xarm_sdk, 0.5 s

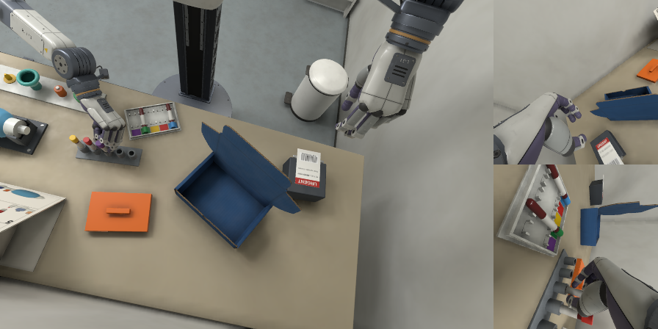R 520 -95 852, 72 -10 -68, 14 99 0, 6, tips 15 31 124, 16 62 126, 7 44 74, -10 40 66, -22 39 60. L 459 424 1215, 0 0 -100, -100 0 0, 30, tips 15 -24 124, 24 -69 125, 7 -70 125, -10 -40 66, -21 -39 60. Camera 745 222 1612, -34 10 -93, -20 96 18
right.set_servo_cartesian([520.4, -95.0, 851.9, -179.9, 46.8, 171.9])
right.set_gripper_position(56)
right.move_thumb(15.1, 31.4, 124.4)
right.move_index(15.6, 62.0, 125.8)
right.move_middle(6.6, 43.5, 73.7)
right.move_ring(-9.8, 40.1, 65.8)
right.move_little(-21.5, 38.7, 59.7)
left.set_servo_cartesian([459.1, 424.1, 1214.7, -180.0, 0.0, -90.0])
left.set_gripper_position(264)
left.move_thumb(14.7, -24.4, 124.4)
left.move_index(23.6, -69.0, 125.2)
left.move_middle(6.7, -69.5, 125.2)
left.move_ring(-9.7, -40.3, 66.1)
left.move_little(-21.4, -39.3, 59.6)

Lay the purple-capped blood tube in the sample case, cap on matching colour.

right.set_servo_cartesian([520.1, -95.0, 851.8, -179.9, 46.8, 171.9])
right.set_gripper_position(0)
right.move_thumb(16.1, 40.3, 122.3)
right.move_index(17.2, 51.4, 122.7)
right.move_middle(6.6, 43.5, 71.7)
right.move_ring(-9.8, 40.1, 63.8)
right.move_little(-21.0, 38.7, 57.7)
left.set_servo_cartesian([459.2, 424.0, 1214.7, -180.0, 0.0, -90.0])
left.move_thumb(14.7, -24.8, 123.9)
left.move_index(23.7, -68.4, 124.9)
left.move_middle(6.3, -69.0, 124.8)
left.move_ring(-9.7, -40.4, 66.0)
left.move_little(-20.9, -39.3, 59.0)
